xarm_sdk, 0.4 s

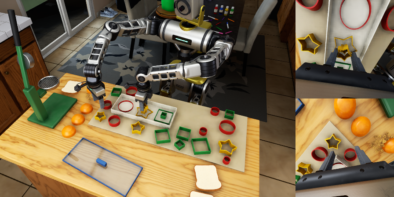R 591 -231 1022, 0 0 -100, -31 -95 0, 64. L 467 -24 1004, 0 0 -100, -98 -21 0, 42. Base. Camera 1139 438 1843, -60 -39 -69, -54 84 -1
right.set_servo_cartesian([590.5, -230.5, 1022.2, 179.9, -0.2, -18.0])
right.set_gripper_position(492)
left.set_servo_cartesian([467.5, -23.9, 1004.0, 179.9, -0.1, -77.6])
left.set_gripper_position(324)
base.move(0.0, 0.0, 0.0)

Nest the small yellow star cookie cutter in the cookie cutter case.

right.set_servo_cartesian([590.5, -230.4, 1022.3, 179.9, -0.2, -18.0])
left.set_servo_cartesian([466.5, -24.7, 1001.3, 179.9, -0.1, -78.1])
left.set_gripper_position(248)
base.move(-0.1, 0.0, 0.0)
